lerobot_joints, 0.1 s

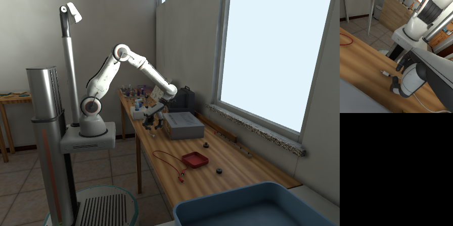R joints -11 27 107 -33 101 155, 438 39 839, 0 -8 -100, -99 -12 1, 10, tips 24 45 155, 25 89 157, 9 62 105, -14 57 94, -30 56 84. Torso joints 462. Base. Camera 240 -1221 1358, 23 93 -30, 97 -24 2
{"j1.pos": -10.8, "j2.pos": 26.5, "j3.pos": 107.2, "j4.pos": -32.9, "j5.pos": 101.4, "j6.pos": 154.6, "grip.pos": 7, "thumb_x.pos": 24.3, "thumb_y.pos": 44.6, "thumb_z.pos": 154.7, "index_x.pos": 25.0, "index_y.pos": 89.4, "index_z.pos": 156.7, "middle_x.pos": 8.9, "middle_y.pos": 61.9, "middle_z.pos": 105.2, "ring_x.pos": -13.8, "ring_y.pos": 57.3, "ring_z.pos": 93.6, "little_x.pos": -30.2, "little_y.pos": 55.7, "little_z.pos": 84.1, "t1.pos": 462.3, "forward.pos": 0.0, "left.pos": 0.0, "turn_left.pos": 0.0}

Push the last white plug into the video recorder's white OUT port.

{"j1.pos": -10.6, "j2.pos": 26.5, "j3.pos": 107.3, "j4.pos": -32.9, "j5.pos": 101.1, "j6.pos": 154.5, "grip.pos": 7, "thumb_x.pos": 23.7, "thumb_y.pos": 44.2, "thumb_z.pos": 154.6, "index_x.pos": 24.9, "index_y.pos": 88.9, "index_z.pos": 156.2, "middle_x.pos": 8.7, "middle_y.pos": 62.0, "middle_z.pos": 105.0, "ring_x.pos": -13.8, "ring_y.pos": 57.4, "ring_z.pos": 93.7, "little_x.pos": -29.9, "little_y.pos": 55.7, "little_z.pos": 84.2, "t1.pos": 462.3, "forward.pos": 0.0, "left.pos": 0.0, "turn_left.pos": 0.0}
